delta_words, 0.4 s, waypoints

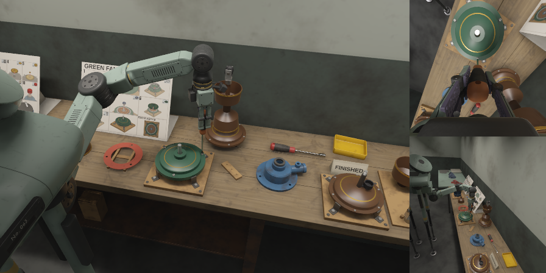R -3 706 913, 0 100 0, -30 0 96, 31. Base. Camera 934, 0 65 76, 100 -1 0

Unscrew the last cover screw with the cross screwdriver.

R right 1 near 2 cw 56 close 9 B500500500
